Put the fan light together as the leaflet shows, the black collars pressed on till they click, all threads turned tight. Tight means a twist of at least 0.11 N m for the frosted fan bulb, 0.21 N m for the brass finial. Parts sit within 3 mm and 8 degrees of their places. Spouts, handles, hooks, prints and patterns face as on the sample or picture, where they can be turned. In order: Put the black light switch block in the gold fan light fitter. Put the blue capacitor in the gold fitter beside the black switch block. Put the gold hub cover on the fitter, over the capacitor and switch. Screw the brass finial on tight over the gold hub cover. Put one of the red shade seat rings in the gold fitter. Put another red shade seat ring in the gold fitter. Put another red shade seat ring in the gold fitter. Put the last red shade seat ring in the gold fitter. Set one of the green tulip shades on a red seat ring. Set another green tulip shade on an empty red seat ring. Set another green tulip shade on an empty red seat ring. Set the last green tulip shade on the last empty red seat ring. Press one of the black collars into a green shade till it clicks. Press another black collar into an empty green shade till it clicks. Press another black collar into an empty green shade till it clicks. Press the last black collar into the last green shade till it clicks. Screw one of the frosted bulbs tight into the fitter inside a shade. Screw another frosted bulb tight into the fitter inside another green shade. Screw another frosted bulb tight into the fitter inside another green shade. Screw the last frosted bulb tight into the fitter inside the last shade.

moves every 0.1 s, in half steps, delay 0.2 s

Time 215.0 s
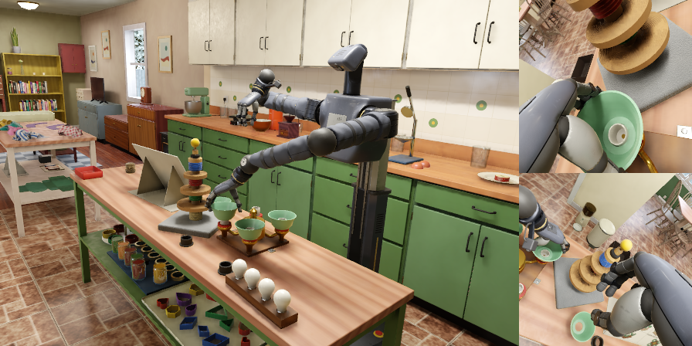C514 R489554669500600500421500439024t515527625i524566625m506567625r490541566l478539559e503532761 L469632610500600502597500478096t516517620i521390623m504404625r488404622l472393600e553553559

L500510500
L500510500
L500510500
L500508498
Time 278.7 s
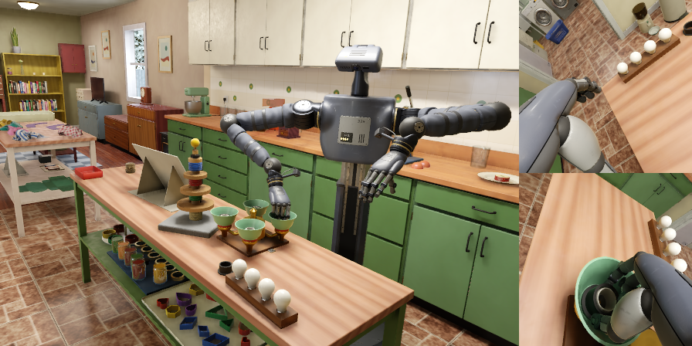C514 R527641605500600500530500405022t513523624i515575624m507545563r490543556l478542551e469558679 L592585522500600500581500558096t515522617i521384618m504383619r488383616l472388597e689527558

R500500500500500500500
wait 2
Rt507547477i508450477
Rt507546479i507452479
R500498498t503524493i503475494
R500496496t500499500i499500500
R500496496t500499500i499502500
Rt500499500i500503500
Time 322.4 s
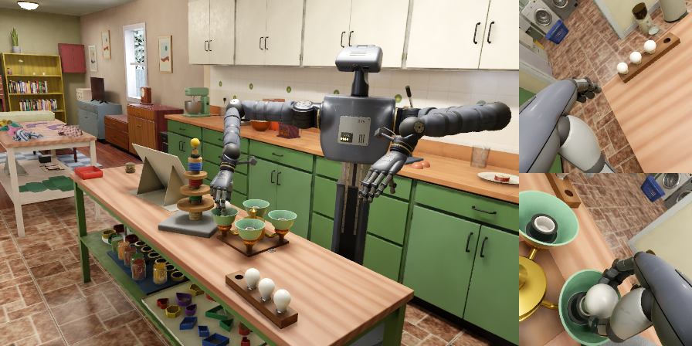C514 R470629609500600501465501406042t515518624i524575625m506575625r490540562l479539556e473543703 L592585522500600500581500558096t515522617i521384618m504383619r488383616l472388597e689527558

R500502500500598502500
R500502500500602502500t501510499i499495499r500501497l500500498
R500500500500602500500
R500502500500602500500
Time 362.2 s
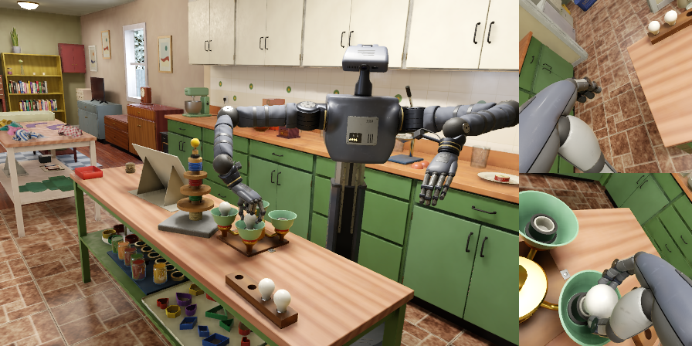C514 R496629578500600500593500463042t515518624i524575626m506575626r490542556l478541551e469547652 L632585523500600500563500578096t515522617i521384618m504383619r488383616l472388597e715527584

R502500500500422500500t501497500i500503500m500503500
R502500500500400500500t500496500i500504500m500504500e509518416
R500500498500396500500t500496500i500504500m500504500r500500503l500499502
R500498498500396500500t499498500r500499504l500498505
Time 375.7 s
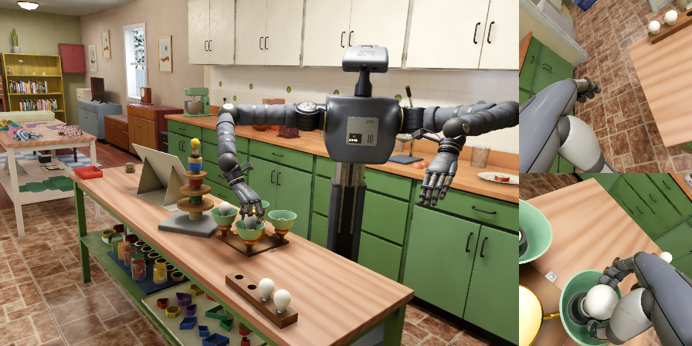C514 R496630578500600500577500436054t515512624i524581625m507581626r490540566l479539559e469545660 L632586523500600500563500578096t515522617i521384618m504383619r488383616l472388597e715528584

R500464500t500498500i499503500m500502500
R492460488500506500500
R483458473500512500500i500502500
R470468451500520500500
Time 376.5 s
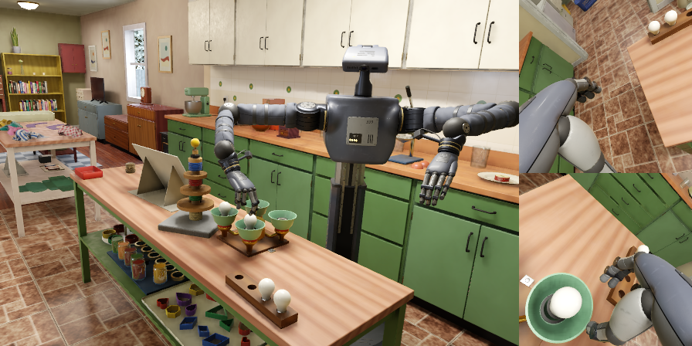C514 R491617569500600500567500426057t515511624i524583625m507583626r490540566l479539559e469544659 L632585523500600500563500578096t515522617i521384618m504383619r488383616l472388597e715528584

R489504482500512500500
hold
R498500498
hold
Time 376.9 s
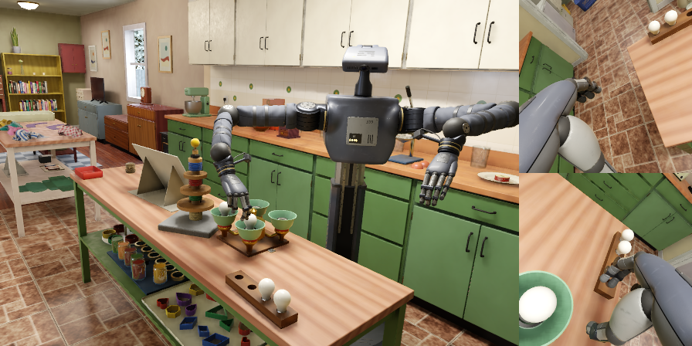C514 R486618561500600501556500417057t515511624i524583625m507583626r490540566l479539559e469546655 L632586523500600500563500578096t515522617i521384618m504383619r488383616l472388597e715528584

hold
B500500501
B500500510
B500500527
R504500498 L504500500 B500500546
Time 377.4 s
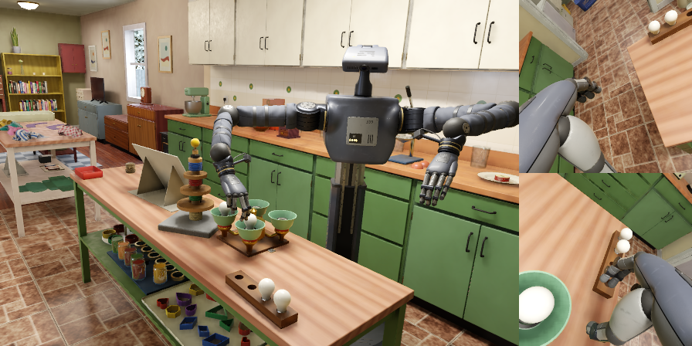C514 R486618561500600501556500417057t515511624i524583625m507583626r490540566l479539559e469546654 L632585523500600500563500578096t515522617i521384618m504383619r488383616l472388597e715528584

B500500558
R506498498 B500500562
B500500558
B500500547
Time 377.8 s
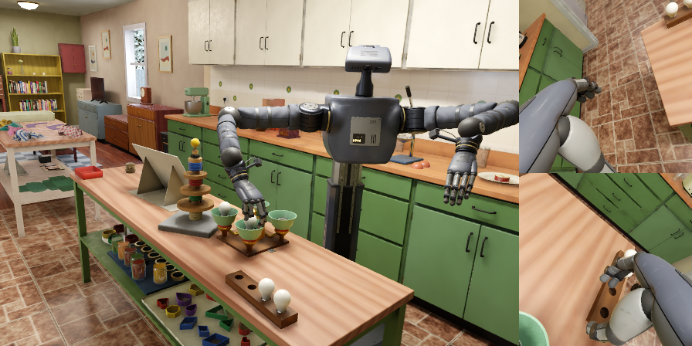C514 R503619545500600501567500426057t515511624i524583625m507583626r490540566l479539559e471546638 L652586527500600500551500586096t515522617i521384618m504383619r488383616l472388597e724528597

B500500531
R496500502
R494500502 L496500500
hold
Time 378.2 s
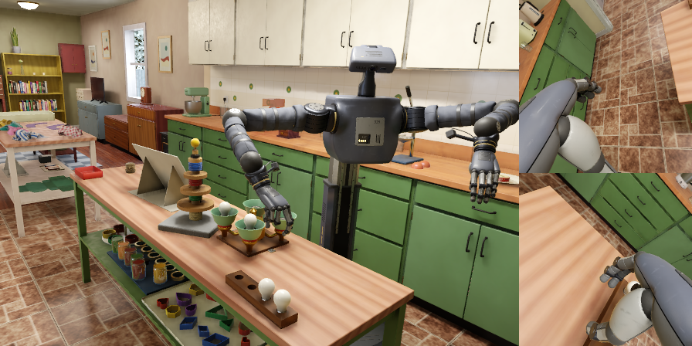C514 R519618532500600501576501435057t515511624i524583625m507583626r490540566l479539559e477546618 L670586534500600500540500592096t515522617i521384618m504383619r488383616l472388597e734528614

hold
L500500500
hold
hold
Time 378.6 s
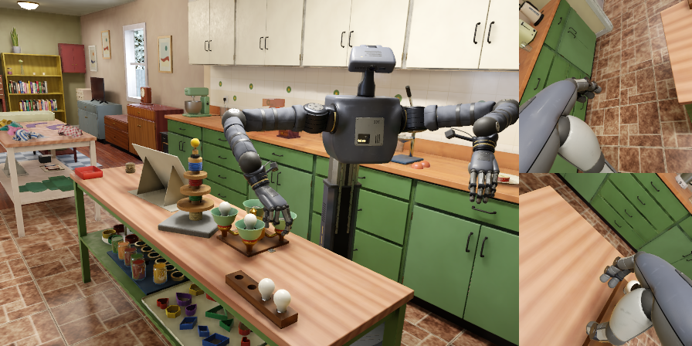C514 R518618533500600501576500435057t515511624i524583625m507583626r490540566l479539559e477546619 L669586534500600500541500591096t515522617i521384618m504383619r488383616l472388597e733528614

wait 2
R500498502500496500500
R500494506500490500500
R502492512500482500500
R501492518500476500500
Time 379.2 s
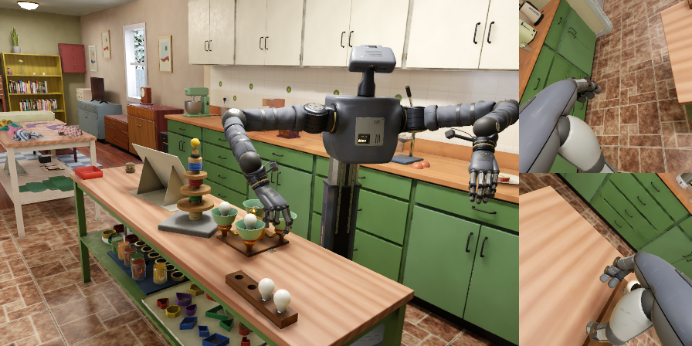C514 R518618533500600501576500435057t515511624i524583625m507583626r490540566l479539559e477546619 L669586534500600500540500591096t515522617i521384618m504383619r488383616l472388597e733528614

R501496524500470500500
R501500526500466500500
R501502528500462500500
R501504528500462500500
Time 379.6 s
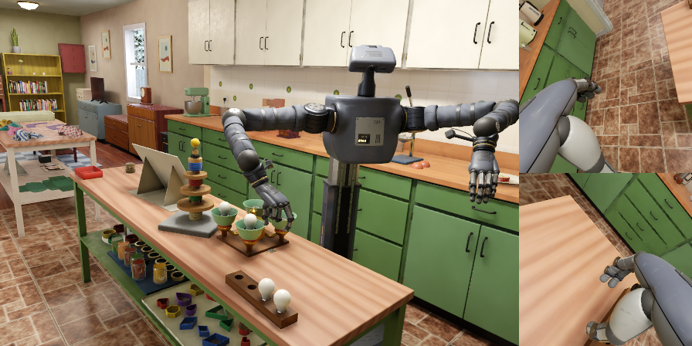C514 R518617537500600500586500449057t515511624i524583625m507583626r490540566l479539559e477546619 L669586534500600500540500591096t515522617i521384618m504383619r488383616l472388597e733528614

R499508526500464500500
R499510524500464500500
R499512524502464500500
R501516522502464500500
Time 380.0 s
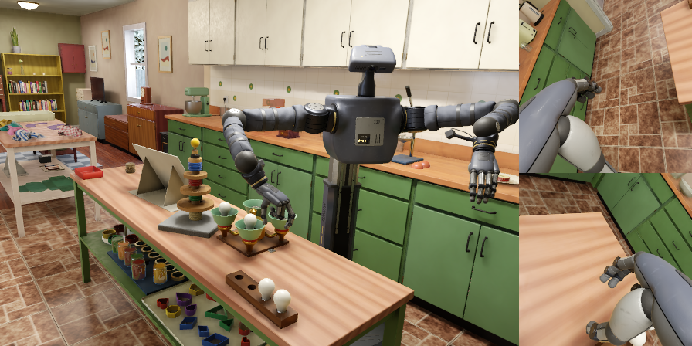C514 R518618543500600500597500474057t515511624i524583625m507583626r490540566l479539559e477546618 L669586534500600500540500591096t515522617i521384618m504383619r488383616l472388597e733528614

R499518518500464500500
R499520514500464500500
R496522508500464500500
R496524504500462500500
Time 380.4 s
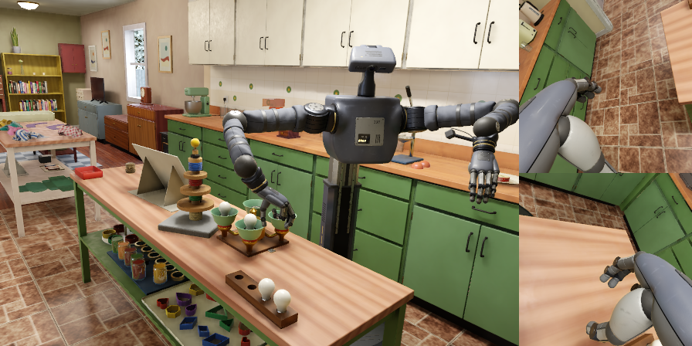C514 R518621547500600500600500501057t515511624i524583625m507583626r490540566l479539559e478548615 L669586534500600500540500591096t515522617i521384618m504383619r488383616l472388597e733528614

R496524496500462500500
R496522492502464500500
R497520486502464500500
R497518484500464500500
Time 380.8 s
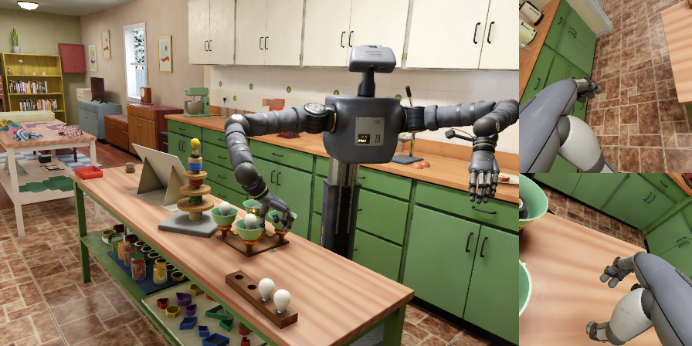C514 R517626548500600500596500529057t515511624i524583625m507583626r490540566l479539559e481551609 L669586534500600500540500591096t515522617i521384618m504383619r488383616l472388597e733528614

R495516482500464502500
R495512480500464502500e528510455
R497510478500464500500e530508457
R497510478500464500500e530510461
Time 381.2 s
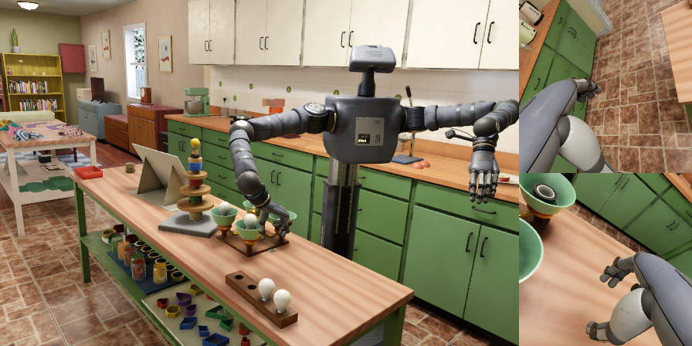C514 R516630545500600501585500553057t515511624i524583625m507583626r490540566l479539559e486555600 L669586534500600500540500591096t515522617i521384618m504383619r488383616l472388597e733528614

R497510478500464500500e532512461
R497508478500464500500
R497506478500464500500
R497506478498464502500
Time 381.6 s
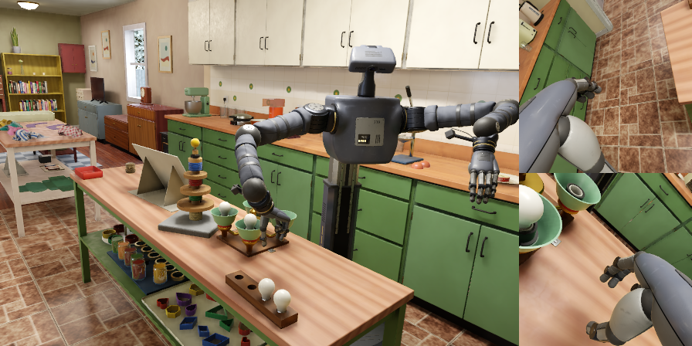C514 R515632540500600501568499574057t515511624i524583625m507583626r490540566l479539559e493558591 L669586534500600500540500591096t515522617i521384618m504383619r488383616l472388597e733528614

R499506478498464502500
R499506478500462500500
R497504478500462500500
R497502476500464502500
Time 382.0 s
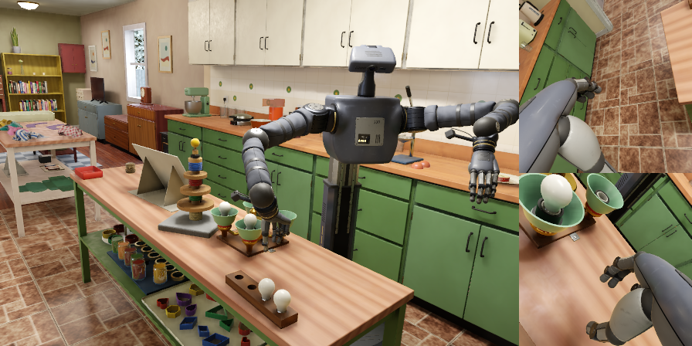C514 R515634535500600500546500589057t515511624i524583625m507583626r490540566l479539559e500559583 L669586534500600500540500591096t515522617i521384618m504383619r488383616l472388597e733528614

R497502478500464502500
R499504480500466500500
R500502488500478500500
hold
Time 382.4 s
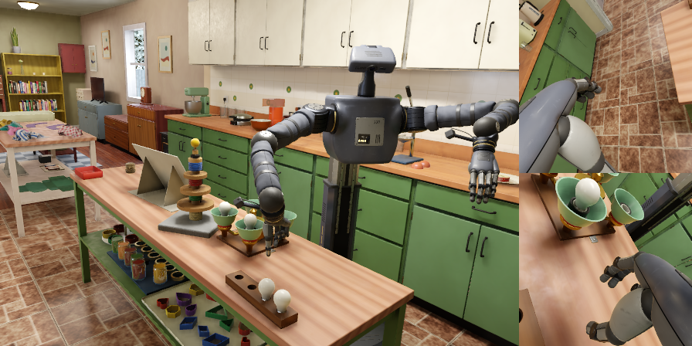C514 R514635530500600500519500598057t515511624i524583625m507583626r490540566l479539559e507560577 L669586534500600500540500591096t515522617i521384618m504383619r488383616l472388597e733528614

hold
hold
hold
R500500490500486500500
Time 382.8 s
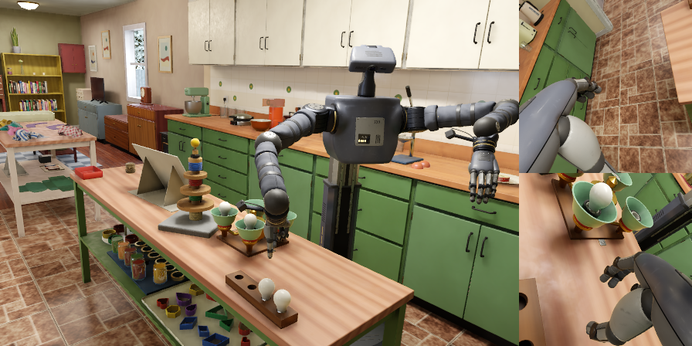C514 R514635529500600501510499600057t515511624i524583625m507583626r490540566l479539559e510561575 L669586534500600500540500591096t515522617i521384618m504383619r488383616l472388597e733528614

R497502480500470500500
R499502478500464500500
R499502478500464500500
R499500478500464500500
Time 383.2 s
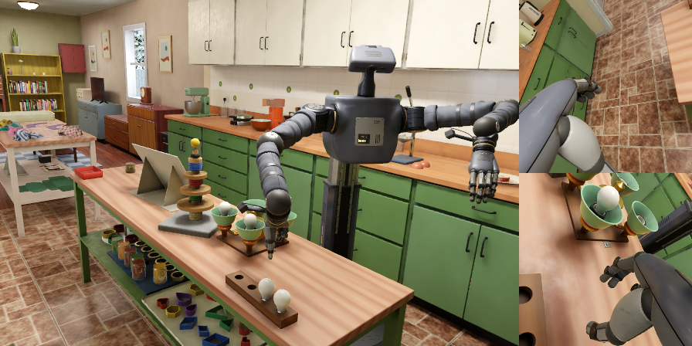C514 R514635527500600500499500600057t515511624i524583625m507583626r490540566l479539559e512561574 L669586534500600500540500591096t515522617i521384618m504383619r488383616l472388597e733528614

R497500478498464500500
R497500480498462500500
R499500480500462502500
R499500480500464502500
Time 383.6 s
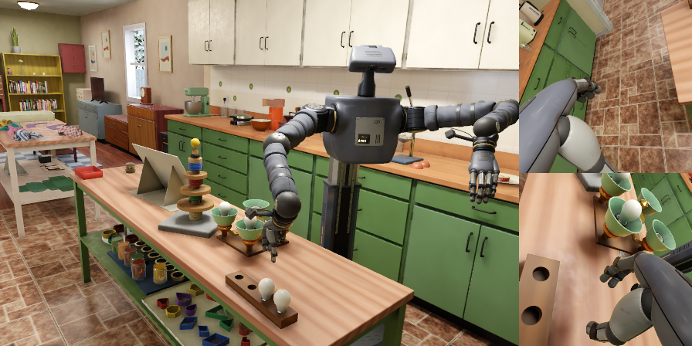C514 R513635522500600500473500596057t515511624i524583625m507583626r490540566l479539559e517560571 L669586534500600500540500591096t515522617i521384618m504383619r488383616l472388597e733528614

R499500478500464500500
R497500478500464500500
R497498480500464500500
R499498480500464500500
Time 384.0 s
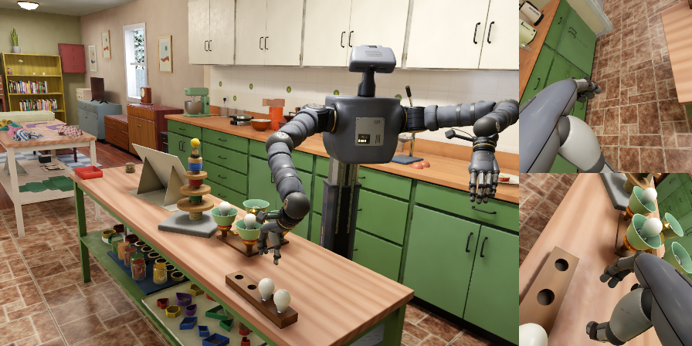C514 R513635518500600500448500585057t515511624i524583625m507583626r490540566l479539559e519559569 L669586534500600500540500591096t515522617i521384618m504383619r488383616l472388597e733528614

R499500480500464500500
R499500480498464500500
R499498480498464500500
R497498480500464500500
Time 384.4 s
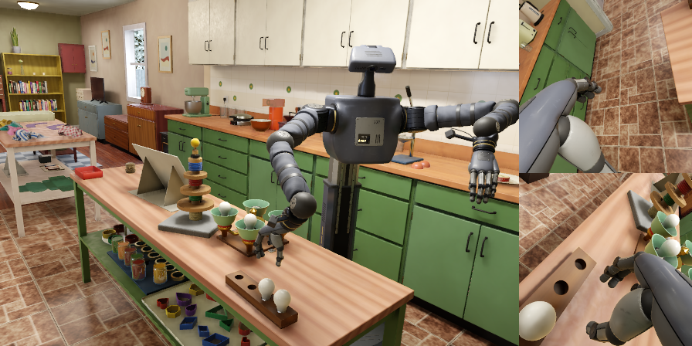C514 R513635513500600501427500568057t515511624i524583625m507583626r490540566l479539559e520558569 L669586534500600500540500591096t515522617i521384618m504383619r488383616l472388597e733528614

R497498480500464500500
R497498482500464500500
R499498482500464500500
R499498480500464500500
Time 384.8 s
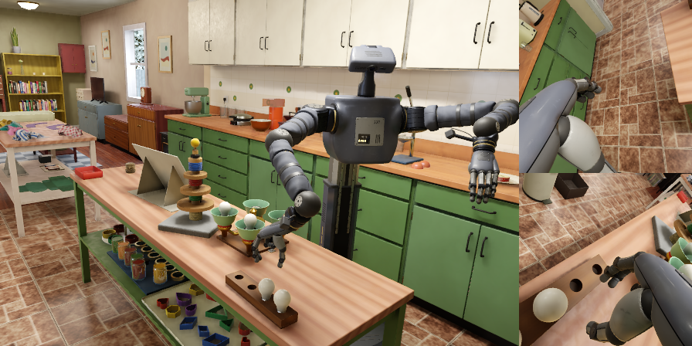C514 R512635509500600500411500546057t515511624i524583625m507583626r490540566l479539559e518556569 L669586534500600500540500591096t515522617i521384618m504383619r488383616l472388597e733528614

R499498480498464500500
R499500480498464500500
R497500482500464500500
R499498482500462500500
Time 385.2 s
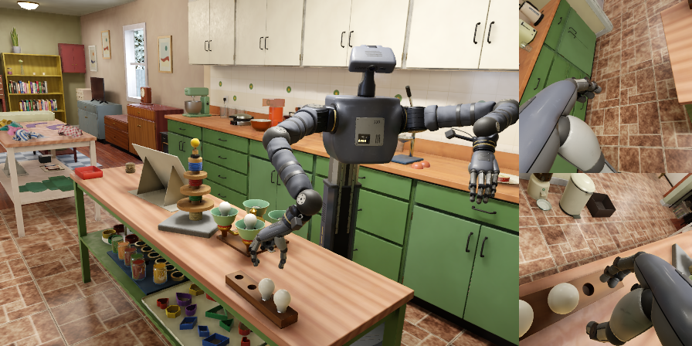C514 R512635505500600500402500520057t515511624i524583625m507583626r490540566l479539559e516555570 L669586534500600500540500591096t515522617i521384618m504383619r488383616l472388597e733528614

R499498482500462500500
R497498480500464500500
R499500480500464500500
R499502482498464500500
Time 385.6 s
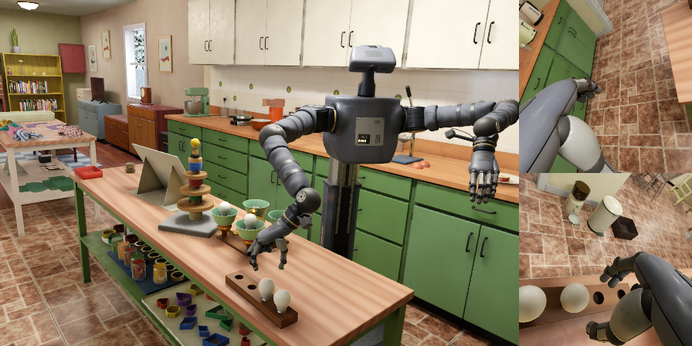C514 R512635501500600501400500493057t515511624i524583625m507583626r490540566l479539559e513553572 L669586534500600500540500591096t515522617i521384618m504383619r488383616l472388597e733528614

R499502484498466500500
R500504488500470500500e488492508
R498504490500476500500e492492504
R500504492500482500500
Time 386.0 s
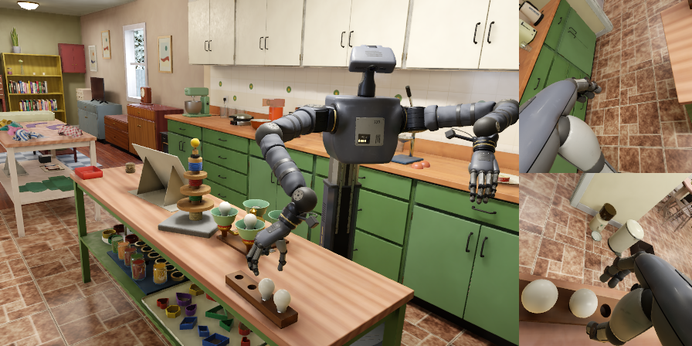C514 R512635497500600500406500467057t515511624i524583625m507583626r490540566l479539559e510552574 L669586534500600500540500591096t515522617i521384618m504383619r488383616l472388597e733528614

R500502496500488500500
R500500498
hold
hold
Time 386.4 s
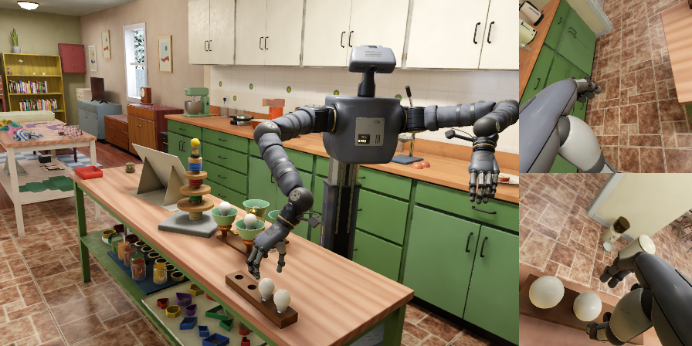C514 R511636495499600501411500454057t515511624i524583625m507583626r490540566l479539559e508551575 L669586534500600500540500591096t515522617i521384618m504383619r488383616l472388597e733528614

hold
R500510500
R500520500
R500532502
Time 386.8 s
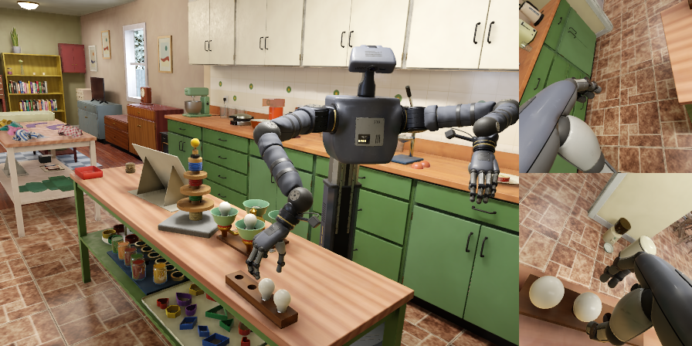C514 R511636495500600500412500453057t515511624i524583625m507583626r490540566l479539559e508551575 L669586534500600500540500591096t515522617i521384618m504383619r488383616l472388597e733528614

R498540502
R498540502
R498532500t500505500i500496500m500495500
R500522500i500495500
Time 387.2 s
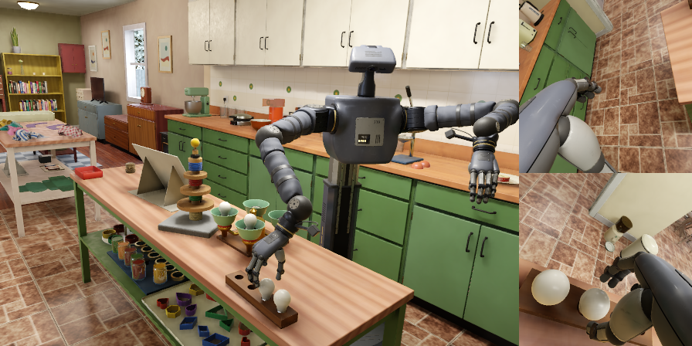C514 R511643495500600500411500453057t515511624i524583625m507583626r490540566l479539559e510555574 L669586534500600500540500591096t515522617i521384618m504383619r488383616l472388597e733528614

R500516502t500505500i500495500m500495500
R500508502t500504500i500495500m500494500
R500504500t500504500i500495500m500494500
Rt500504500i500495500m500494500
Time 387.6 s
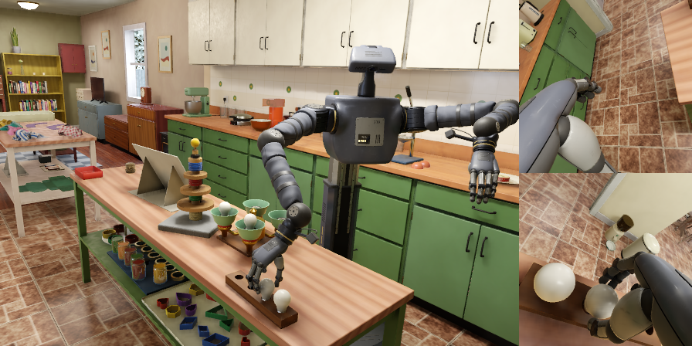C514 R511648495500600500412500453047t515516624i524578626m507578626r490540566l479539559e512558573 L669586534500600500540500591096t515522617i521384618m504383619r488383616l472388597e733528614

Rt500499500i500495500m500500499
Rt500501500i500499500m500498499
Rt501508499i499498499m500496499r500500499l500500499
Rt501514498i499496499m499494499r500500497l500500497
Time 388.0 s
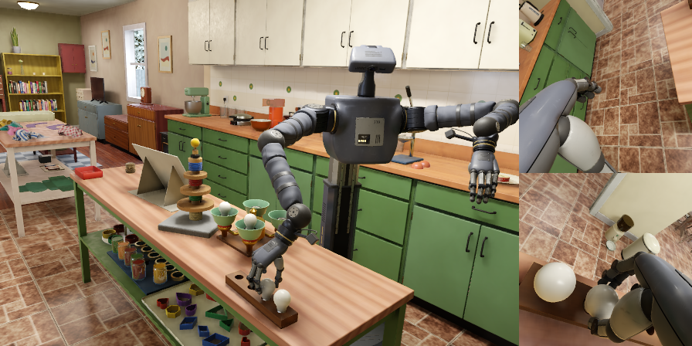C514 R511648495500600500412500453043t515516625i524573626m507574625r490540566l479539559e512558573 L669586534500600500540500591096t515522617i521384618m504383619r488383616l472388597e733528614

Rt501516497i499494499m499493498l501500497
Ri499493499m500492498r500500497
R500500500i499492499m500491498r500500497l501501498
R500498500l500500498
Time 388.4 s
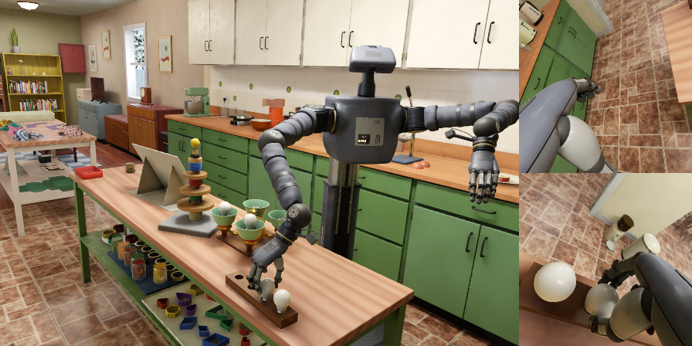C514 R511648495500600500412500453039t515519624i524573625m506573625r490540563l479539557e512558573 L669586534500600500540500591096t515522617i521384618m504383619r488383616l472388597e733528614

R500488500t500514498r500500497l500500498
R500474500l500500498
R500462502500498498500r500501497l500501498
R502458504500496498500
R510458512500486500500
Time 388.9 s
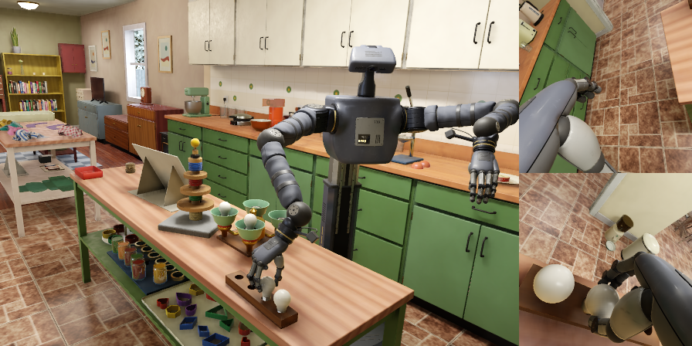C514 R511646495500600500412500453039t515518624i523572625m506572625r490540559l479540554e511557573 L669586534500600500540500591096t515522617i521384618m504383619r488383616l472388597e733528614

R521458521500476500500r499501499l500501499
R529456531500468500500
R536456539500464500500
R540456544500462500500i500493499r500501499l500501499
